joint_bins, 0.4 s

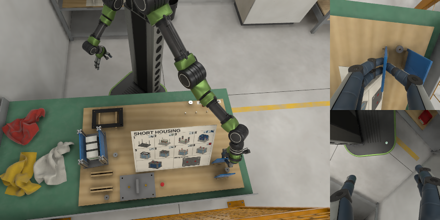R joints 1 -28 84 -1 -95 -1, 128 -221 686, 0 0 -100, 100 0 0, 126, tips 0 -75 146, 12 74 147, -12 74 147. L joints 81 48 34 28 -51 134, 232 903 949, 0 0 -100, 69 72 0, 0, tips 0 8 144, 12 -9 146, -12 -9 146. Torso joints 740. Base. Camera 667 739 2075, -35 -22 -91, -64 77 7

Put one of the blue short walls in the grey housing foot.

128 128 128 128 128 128 255 128 128 128 128 128 128 128 128 128 126 119 170 126 94 131 0 128 128 128 128 128 128 128 128 128 128 128 128 128
